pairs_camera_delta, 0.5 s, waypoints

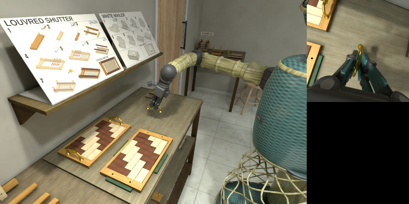R 7 19 1074, -31 75 58, 45 -43 79, 12. Camera 634, 0 -88 -47

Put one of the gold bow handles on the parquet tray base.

position x=+3 y=+64 z=-105 rotation rx=-0.2 ry=-0.5 rz=-0.7 grip=-11
